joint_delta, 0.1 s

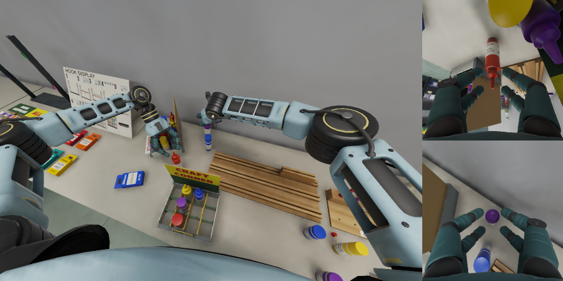R joints 90 0 -106 65 -112 50 -37, 619 101 131, 53 24 -81, 42 -91 0, 27, tips 18 -22 131, 19 21 131, -19 21 131, -19 -21 131. L joints 76 59 -85 90 -62 88 -10, 425 221 130, -37 -46 -81, 78 -63 0, 32, tips 18 24 131, 19 -24 131, -19 -24 131, -19 24 131. Torso joints 663. Base. Camera 129 13 597, 62 9 -78, 15 -99 0

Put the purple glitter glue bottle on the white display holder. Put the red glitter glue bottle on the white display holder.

R469490481480473473514501t500500501i500501501m500502500r500499501 L469492490485486468481501t500500500i500500500m500500500r500500500 B500500500
